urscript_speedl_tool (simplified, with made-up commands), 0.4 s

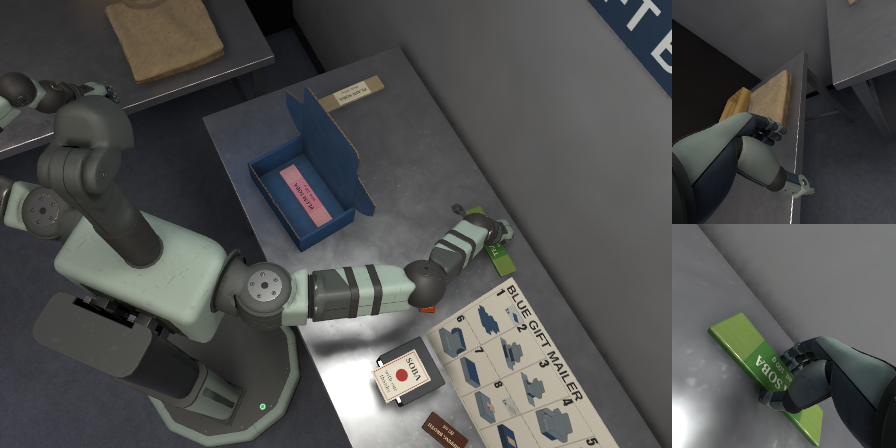R 456 1282 505, 0 100 -2, 91 1 41, 43, tips 13 12 104, 18 68 105, 3 68 105, -10 68 102. L -539 1138 776, -1 100 0, -38 0 -92, 70, tips 13 2 104, 18 -81 106, 3 -80 106, -10 -81 102. Base. Camera 2097, 4 92 39, 100 -4 0

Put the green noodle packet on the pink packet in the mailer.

right: speedl(in_tool([0.085, -0.100, -0.159, -0.01, 0.00, -0.49]), a=5)
right: rq_move(166)
right: set_thumb([0.000, 0.000, 0.000])
right: set_index([0.000, 0.000, 0.000])
right: set_middle([0.000, 0.000, 0.000])
right: set_ring([0.000, 0.000, 0.000])
left: speedl(in_tool([0.000, 0.001, 0.000, 0.00, 0.00, 0.00]), a=5)
left: rq_move(33)
left: set_thumb([0.000, 0.000, 0.000])
left: set_index([0.000, 0.000, 0.000])
left: set_middle([0.000, 0.000, 0.000])
left: set_ring([0.000, 0.000, 0.000])
set_base([0.000, 0.000, 0.000])
